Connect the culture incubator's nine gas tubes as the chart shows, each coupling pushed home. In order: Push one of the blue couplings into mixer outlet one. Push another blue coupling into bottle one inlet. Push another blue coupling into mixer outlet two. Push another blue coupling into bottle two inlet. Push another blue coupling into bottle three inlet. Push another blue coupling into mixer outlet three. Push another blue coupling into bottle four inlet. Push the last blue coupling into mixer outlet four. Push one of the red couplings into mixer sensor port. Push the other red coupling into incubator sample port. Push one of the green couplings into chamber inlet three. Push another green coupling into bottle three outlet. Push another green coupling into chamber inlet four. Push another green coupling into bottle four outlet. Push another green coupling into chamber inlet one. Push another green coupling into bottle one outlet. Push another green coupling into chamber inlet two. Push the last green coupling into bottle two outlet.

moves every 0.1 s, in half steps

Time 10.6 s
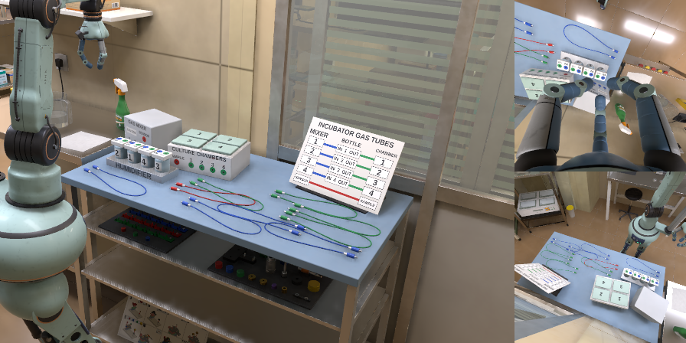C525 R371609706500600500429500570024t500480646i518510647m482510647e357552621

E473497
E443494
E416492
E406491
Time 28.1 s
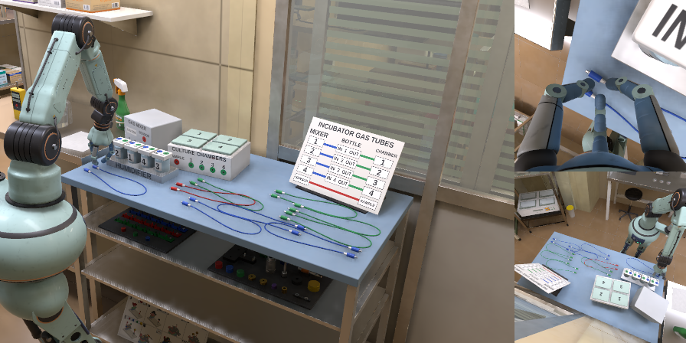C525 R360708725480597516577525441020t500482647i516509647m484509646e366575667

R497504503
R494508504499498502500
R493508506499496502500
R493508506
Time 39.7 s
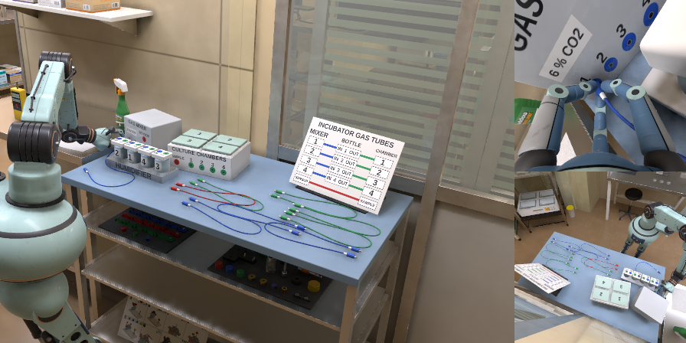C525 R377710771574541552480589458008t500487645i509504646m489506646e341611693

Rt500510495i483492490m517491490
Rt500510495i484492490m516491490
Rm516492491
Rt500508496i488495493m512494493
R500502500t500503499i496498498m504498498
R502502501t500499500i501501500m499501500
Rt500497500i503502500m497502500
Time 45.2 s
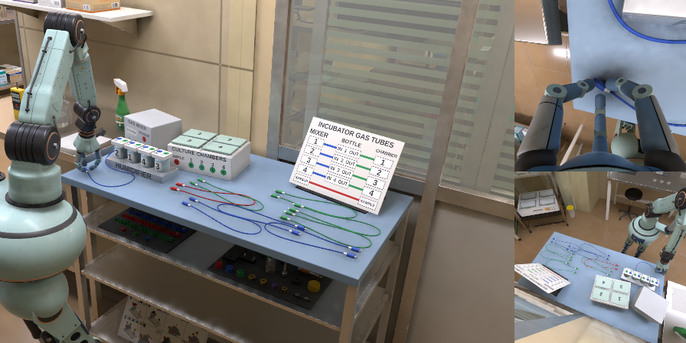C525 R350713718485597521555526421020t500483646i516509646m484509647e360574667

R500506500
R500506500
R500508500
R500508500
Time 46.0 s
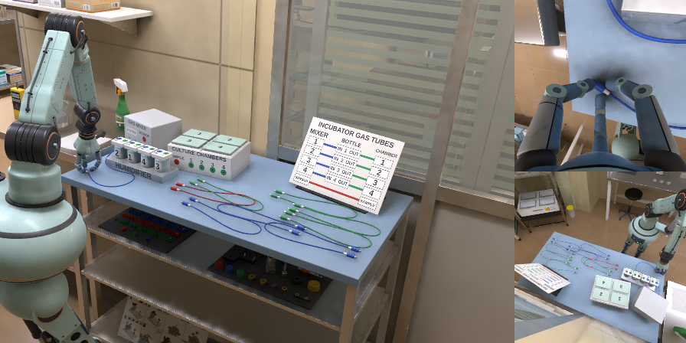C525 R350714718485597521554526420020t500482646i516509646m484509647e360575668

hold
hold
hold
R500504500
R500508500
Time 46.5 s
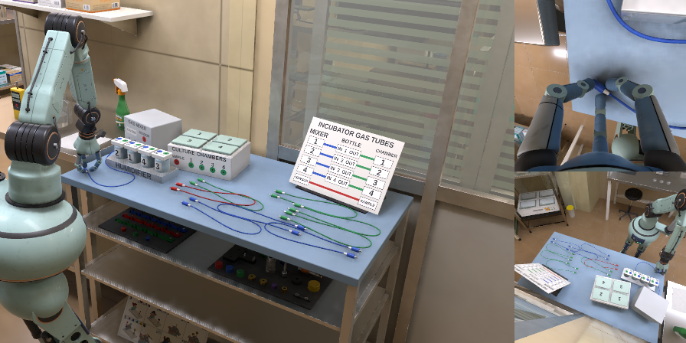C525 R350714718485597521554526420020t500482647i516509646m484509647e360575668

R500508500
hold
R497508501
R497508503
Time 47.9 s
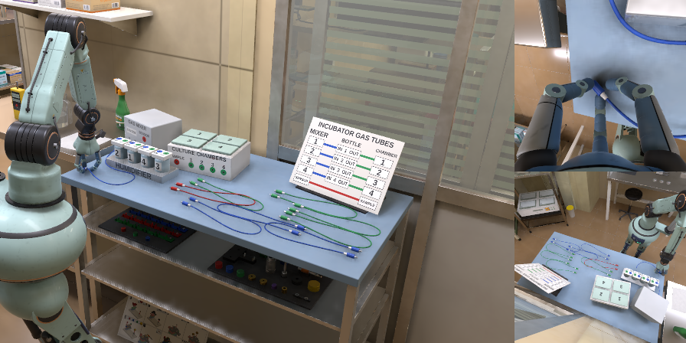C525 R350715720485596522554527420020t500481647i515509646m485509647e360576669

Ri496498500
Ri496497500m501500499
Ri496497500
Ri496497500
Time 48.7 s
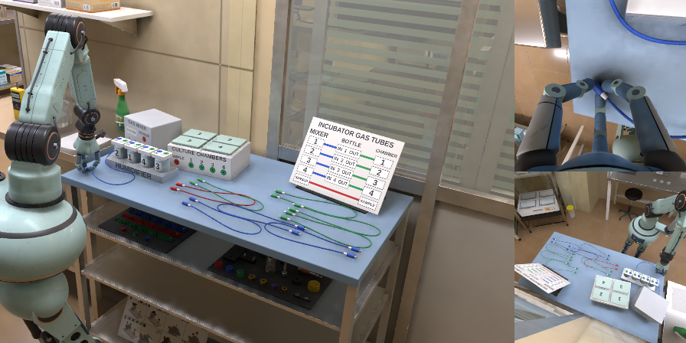C525 R350715720485596522554526420013t500482646i510506647m488507647e360576669

R501484498t500506498i492496496m508495496
R500470500t500507497i491496495m509494495
R498464499i489496494m510494495
R500476500t500506497i489496493m511495494
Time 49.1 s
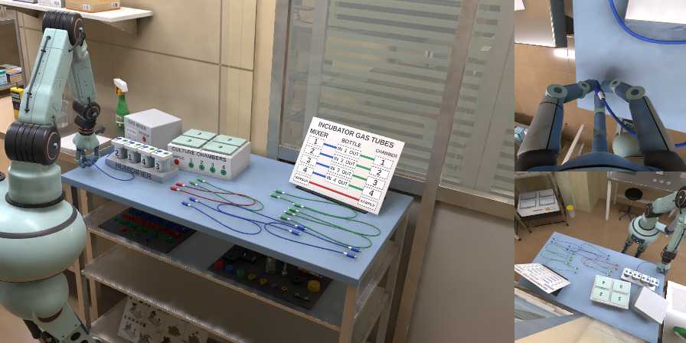C525 R350709719485597522554526420009t500485645i509504646m488506646e359572665

Ri488496493m513494493
Rt500507497i487495493m514494493
Rt500508497i487495493m515494492
R500500500501498498500t500509496i486494491m516493491
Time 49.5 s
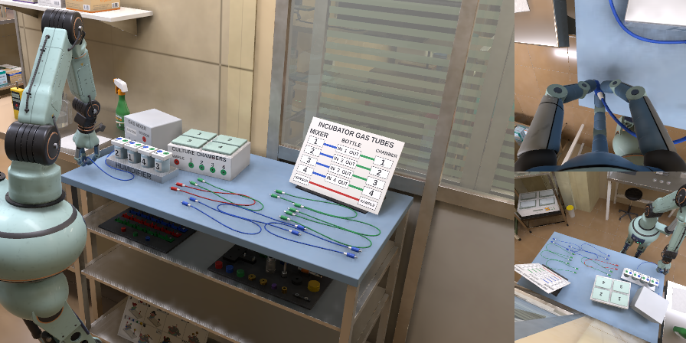C525 R350708719485597521554526420009t500485645i509504645m489506646e359572664

R499496502502494496500i484494490m516492490
R500490504502488496500t500510495i483493489m517491489
R501486507504482495500i482493489m518491489
R502482510506476492500t500511494i482493488m519491488
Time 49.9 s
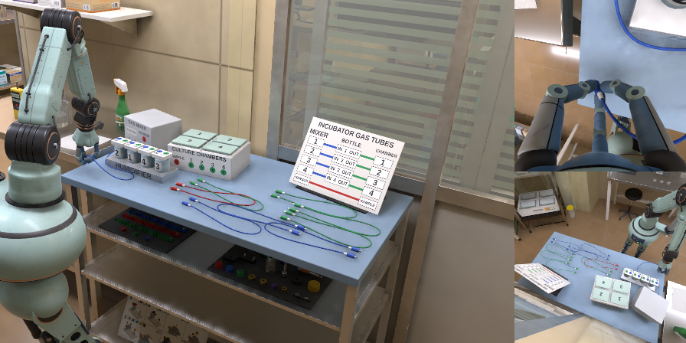C525 R350706720486597522562526426008t500485645i508504645m489506646e359571663

R502478510508470488500t500512493i481492487m520490487
R503476512510466487500t500513493i480492486m521490486
R505478513510464487500t500513493i479491486m522489485
R508476512508462486500t500514493i478491485m523489484
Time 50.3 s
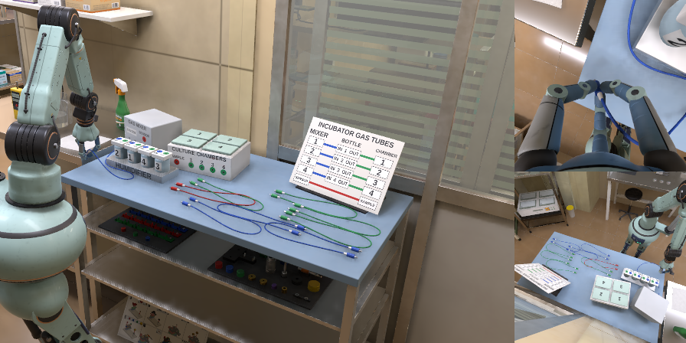C525 R351701723489596526580524445007t500486645i508504645m489506646e358568660

R510476511508462484500t500515492i477490484m524488483
R513476510508462484500
R514476508509462484500t500516491i476490483m525487482
R517476506508464484500
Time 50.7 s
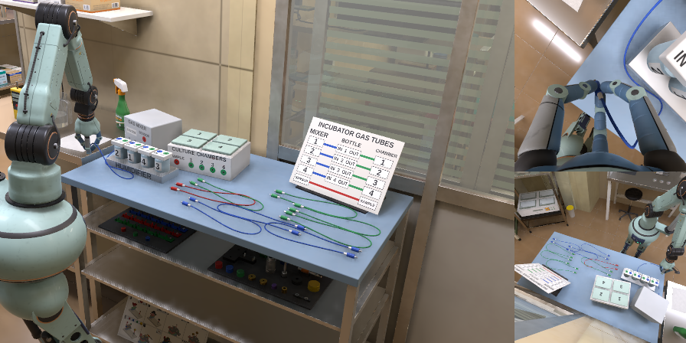C525 R353696725493595529595516471007t500486645i508504645m489506645e358566657

R520474505507464481500
R522472506507462481500
R523470506504462482500
R527468508501464483500
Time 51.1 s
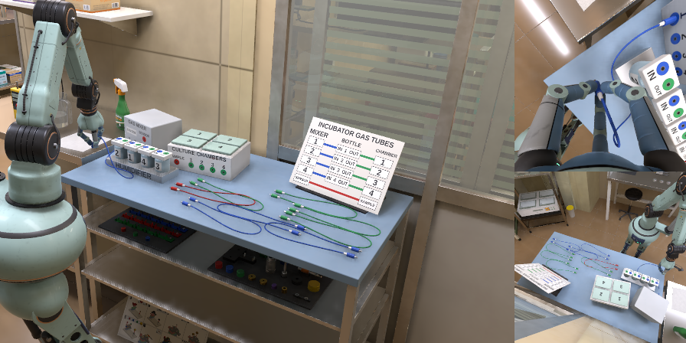C525 R358690727497595532600503500007t500486645i508504645m489506645e358563652

R529470509499464482500
R532470512500464480500
R537470515498464479500
R540474514497466479500
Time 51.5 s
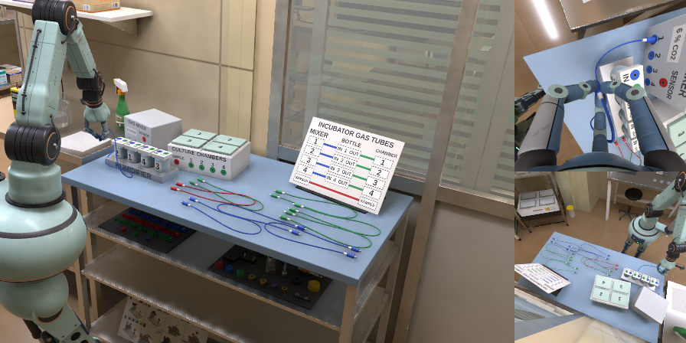C525 R365683729502595531596489527007t500486645i508504645m489506645e360562649

R542476515497466479500
R542478513497466479500
R545480512497466479500t500515492i476491483m526488482
R545484512495466478500
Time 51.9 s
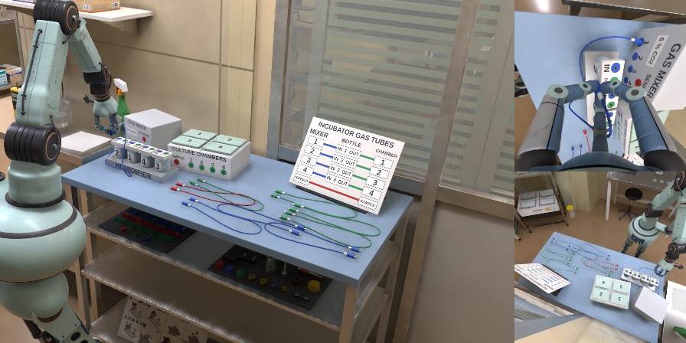C525 R375678732509595531582475551007t500486645i507504645m489506645e361562648

R544490514495466478500t500517491i477487483m525486482
R542494513494466480500
R537500510495472482500
R534504511497476483500
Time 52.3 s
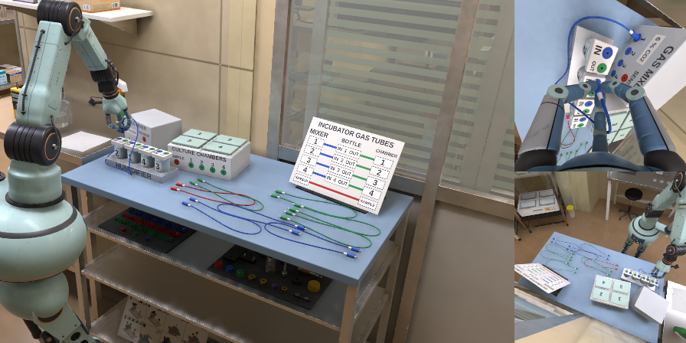C525 R384677734516594530563467570007t500486645i508504645m489506645e363563650

R529506509497480488500
R522506506496484489500
R515504505497488492500
R509502504500492496500
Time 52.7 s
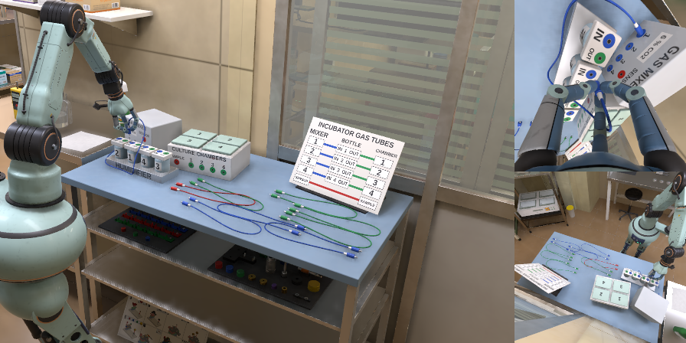C525 R389678736520593530551464579007t500486645i508504645m489506645e364564652

R505502503
hold
R500500500501500498500
hold
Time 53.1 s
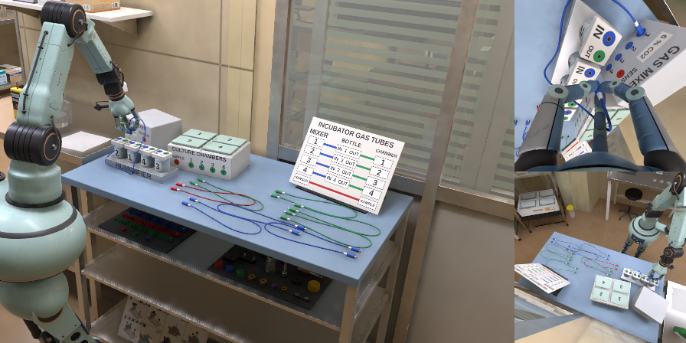C525 R390678736521593531549463579007t500486645i508504645m489506645e365564652

hold
R500500500499500502500
R503504499497500503500
R503510499495500502500
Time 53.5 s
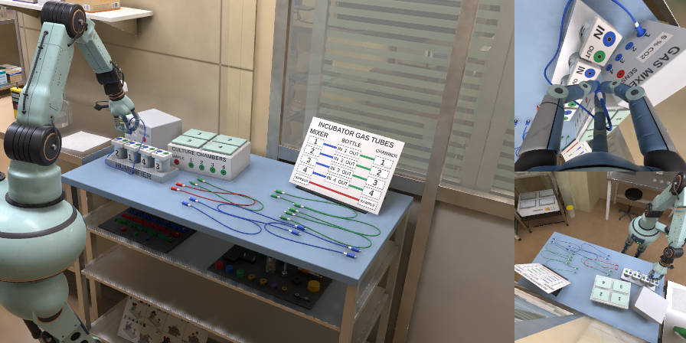C525 R390679736520593530549464580007t500486645i508504645m489506645e365565653

R502512501495500502500
R502512501497500503500
R503510499496500505500
R503510499494500504500
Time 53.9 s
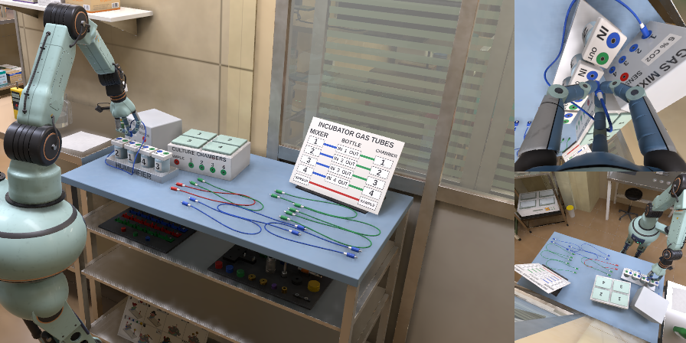C525 R391681736518595526550468581007t500486645i508504645m489506645e366566655

R503512499495500502500
R501512498497500503500
R500510500
R500510500
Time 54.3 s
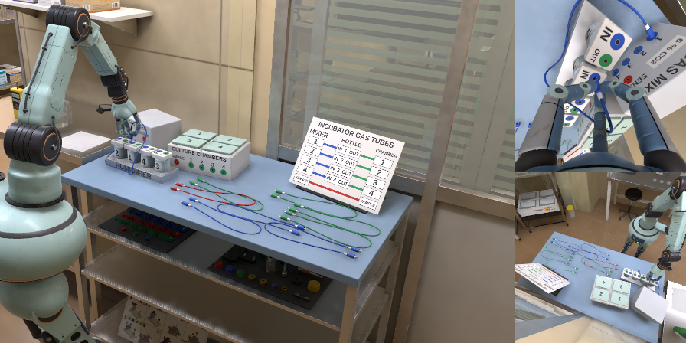C525 R391684736516596524550471582007t500486645i508504645m489506645e367567657

R500510500
R500508500
R500508500
R500508500
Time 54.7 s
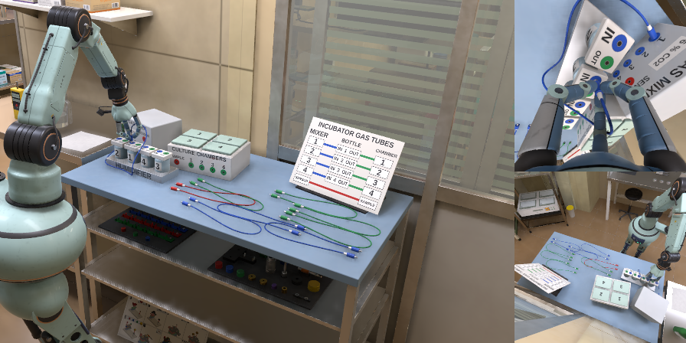C525 R391686736516596524550471582007t500486645i508504645m489506645e367568658

R500508500
R500508500
R500510500
R500512500
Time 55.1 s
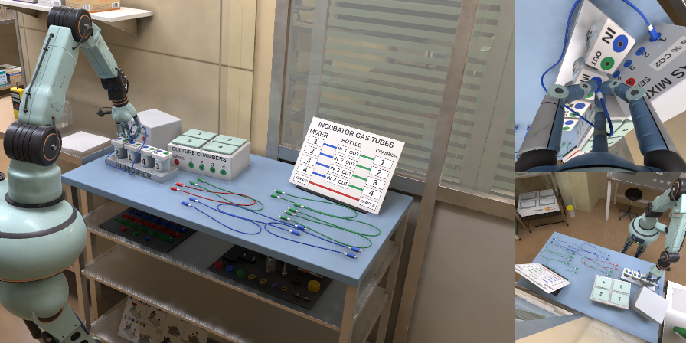C525 R391686736516596524550471582006t500487645i508504645m490506645e367569658

R500514500
R500514500
R500516500
R500518500
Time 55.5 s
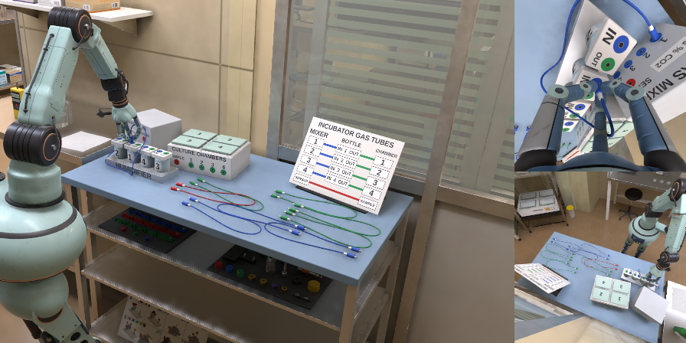C525 R391687736516596524550471582006t500487645i508504645m490506645e367569659

R500520500
R500522500
R500522500
R500520500
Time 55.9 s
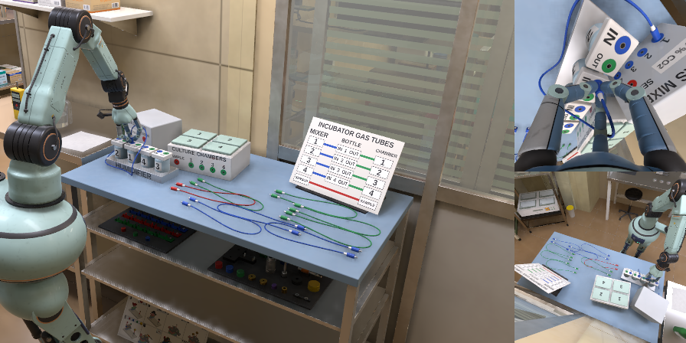C525 R391688736516596524550471582006t500487644i507504645m490507645e367569659

hold
hold
R500512500497502501500t500514492i478487484m523486484
R500504500t500513493i481488486m521487486
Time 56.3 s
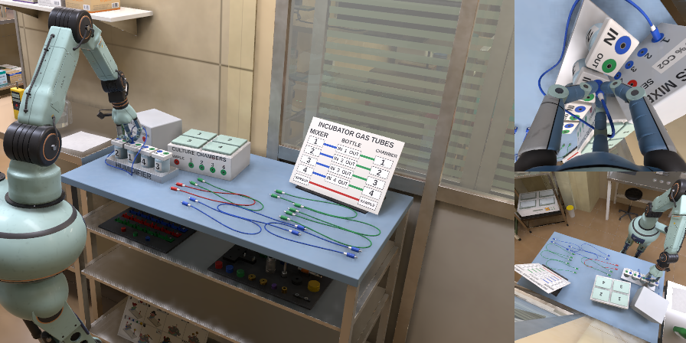C525 R391688736516596524550471581006t500487644i507505645m490507645e367570659

R500496500t500511494i482489488m519488488
R500490500t500511495i483491489m518489489
Rt500511495i484492490m518490489
Rt500511494
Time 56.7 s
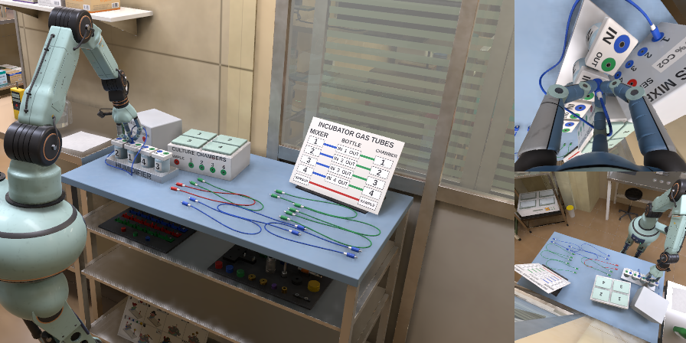C525 R391688736516596523551472581007t500486645i508504645m489506646e367569659

R498494499t500511494i484492490m517490489
Rm517491490
Ri485492490
R498496499t500507496i490496493m511494493
R498498499t500500499i502502499m501500498
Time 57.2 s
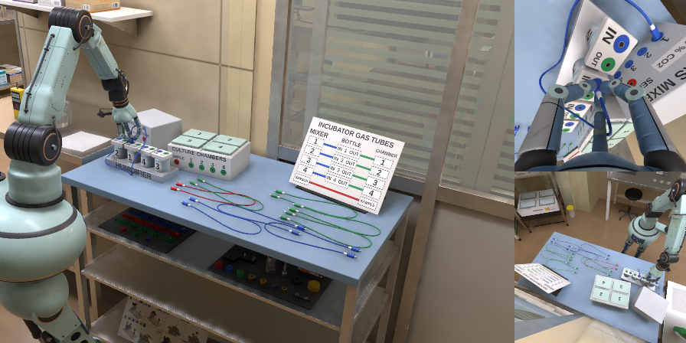C525 R391687736516596523551472581008t500485646i508503645m489505646e367569659

R498500499t500494501i509507501m494505500
Rt500494501i510508502m493505501
R498498499t500494501i509507502m492505501
R501498498t500498501i505503501m496502501
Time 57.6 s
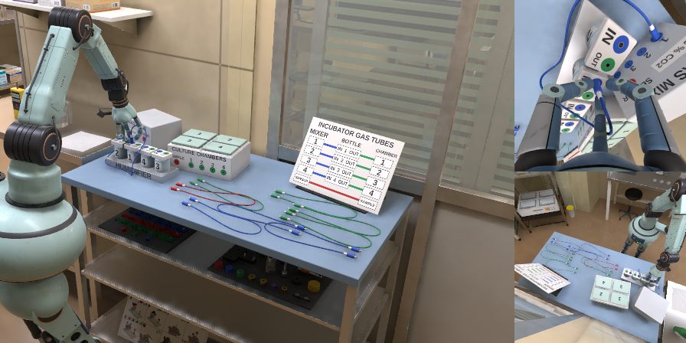C525 R391687736516596523551472581024t500479646i517510647m483510646e367569659

R501494498i502500500m499501500
R499488497t500501500
R494484493
R491484487
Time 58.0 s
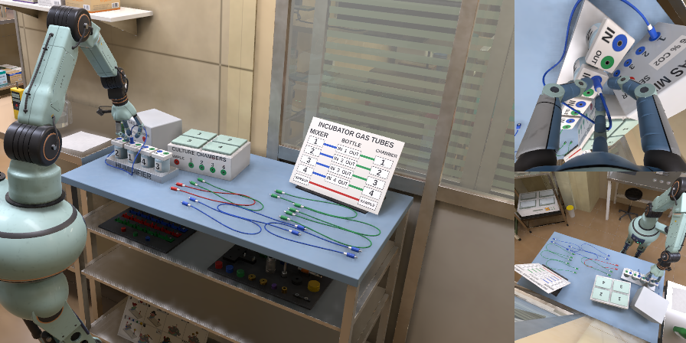C525 R391685735516596523551472581026t500479647i519510647m481511647e367568657

R488484479
R486482474t500498500i501501500m499501500
R490468482497500501500
R500450496494500504500t500494500i505503500m495502500
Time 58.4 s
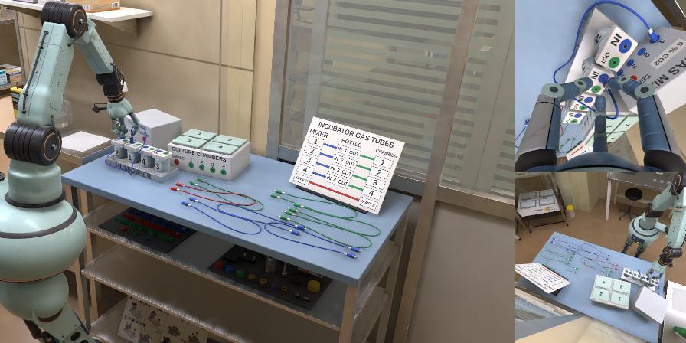C525 R388680731516596523551472582028t500478647i519511647m481511647e365564652

R510442502490500507500t500489500i509506500m490505500
R517442501488500508500t500495500i505503500m495502500
R526446501487500509500t500486500i512507500m488507500
R535452501484500510500t500478500i520511500m480512500
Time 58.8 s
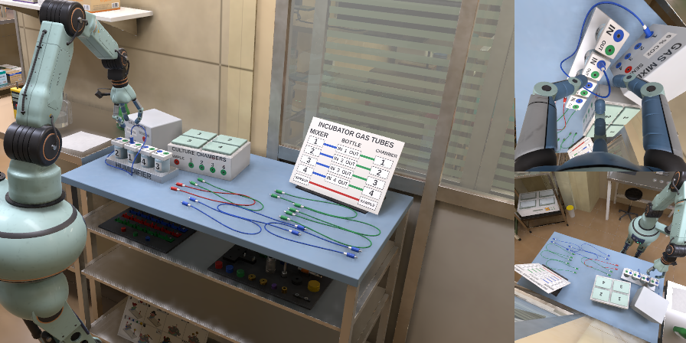C525 R391667731511598515552482583046t500469647i527515647m473515647e366563649

R541466501483500512500t500474500i523513500m477513500
R545476503483500512500m483510500
R539488500487500509500
R530494501490500507500
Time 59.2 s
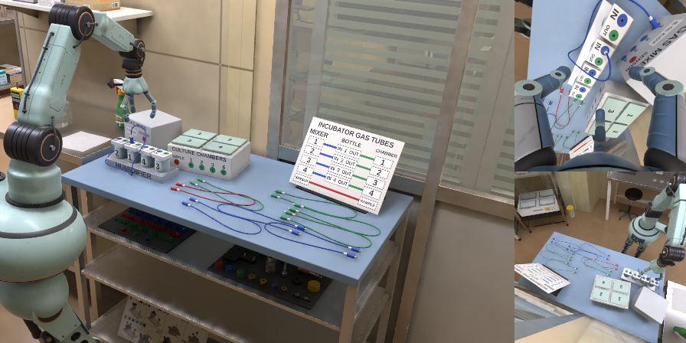C525 R400661731502600504553496585096t500444647i548528647m452528647e371566653

R520498500492500503500
R511502501495500502500
hold
hold
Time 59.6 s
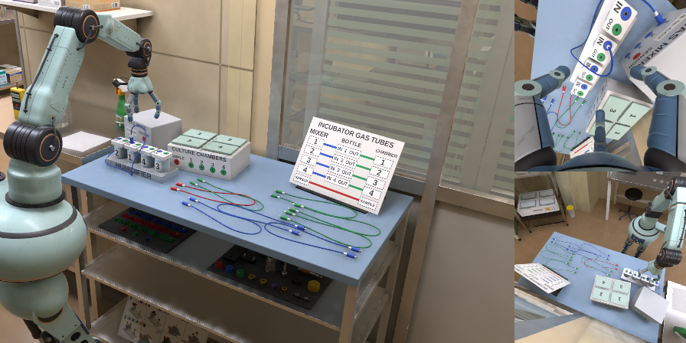C525 R403661731500600500553500585097t500443647i549528647m451528647e373568655

hold
R500514500
R502532501
R502552501
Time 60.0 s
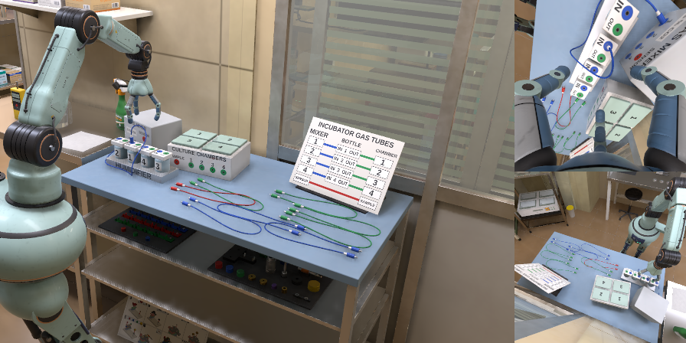C525 R403665731500600500553500585098t500443647i549528647m451528647e373569656

R502564501
R503574499
R504574500
R503570499
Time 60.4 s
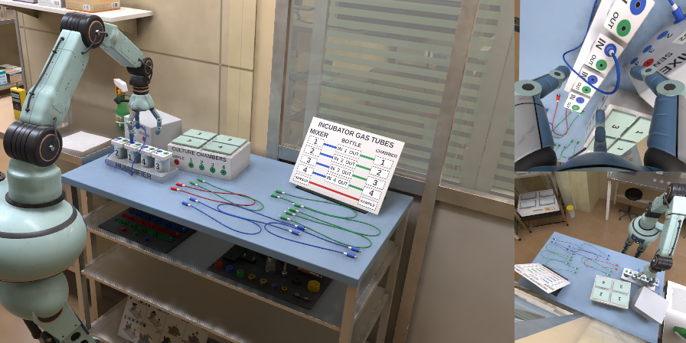C525 R404680731500600500553500585098t500443647i549528647m451528647e376574662

R502560501
R500548500
R500538500
R502528501
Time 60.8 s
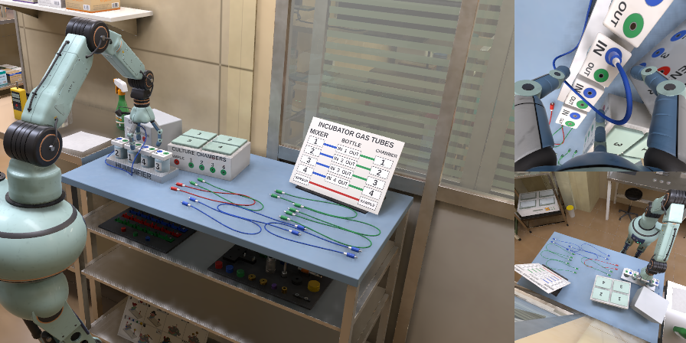C525 R404691731500600500553500585098t500443647i549528647m451528647e378578666

R502520501
R500510500
hold
hold
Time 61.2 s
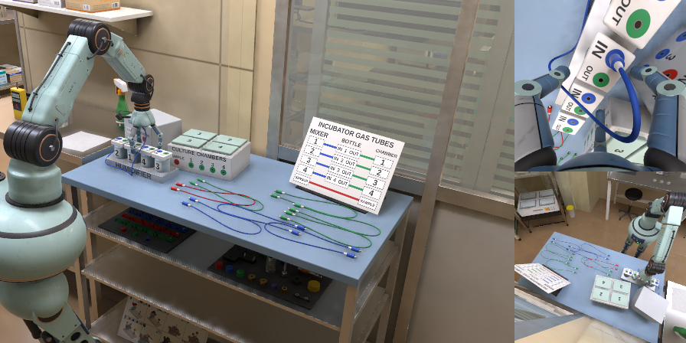C525 R404694731500600500553500585098t500443647i549528647m451528647e378579667

Rt500506500i496498500m504498500
hold
Ri496498500
Rt500503500i496498500m504498500
Ri496498500m504498500
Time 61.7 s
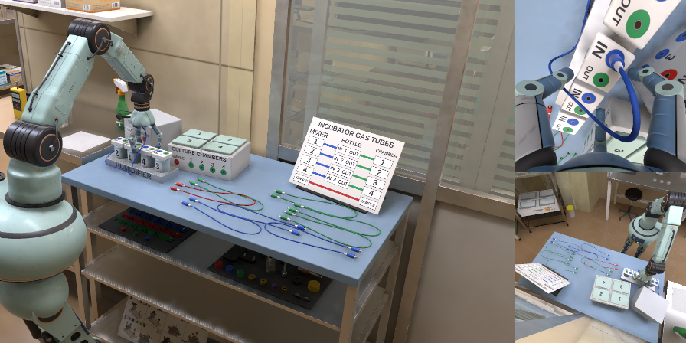C525 R404694731500600500553500585088t500449647i545526647m455526647e378579667

Rt500504500i496498500m504498500
Rt500504500i496498500m504497500
Rt500505500i496497500m504497500
Rt500505500i496497500m504497500
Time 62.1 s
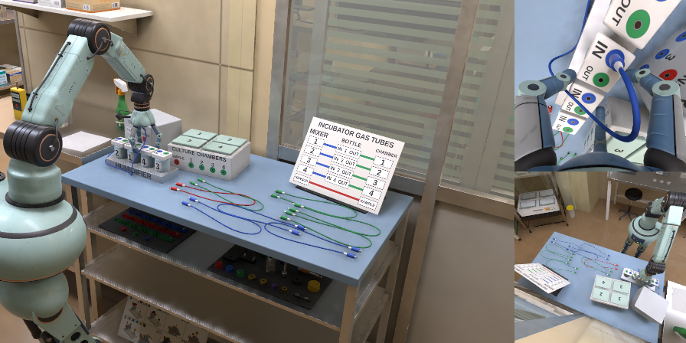C525 R404694731500600500553500585078t500453647i541524647m459523647e378579667

Rt500500499i496497500m504498500
R500500500i495498500m505498500
Rt500499500i495498500m505498500
Ri495498500m505497500
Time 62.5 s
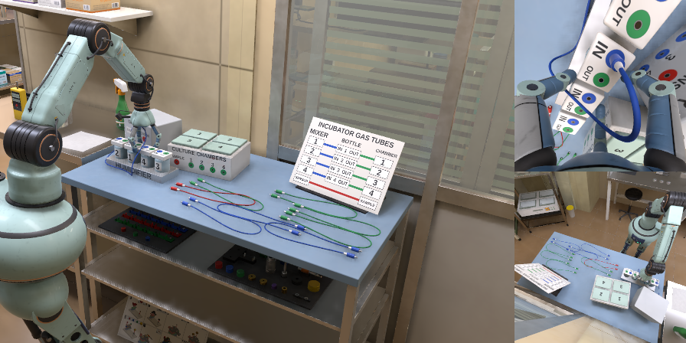C525 R404694731500600500553500585071t500453646i536521647m464521647e378579667

Ri495497500m505497500
Ri495497500m505497500
Ri495497500m505497500
Ri499499500m505497500
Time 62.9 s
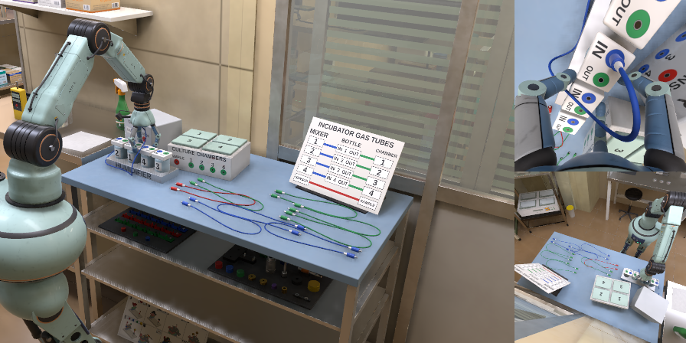C525 R404694731500600500553500585063t500453647i531518647m469518647e378579667

Rm505497500
Rm505496500
Rm505496500
Rm506495499
Rm506495499
Rt500506499i492495498m509493497
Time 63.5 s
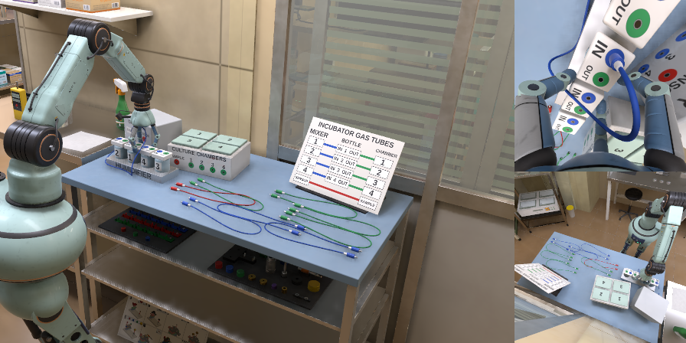C525 R404694731500600500553500585060t500452647i531518647m474517648e378579667

Rt500519496i477487491m522485489
Rt500531491i466480481m534478478
Rt500534489i468479480m533476475
R499498497t500537487i478478484m525475479
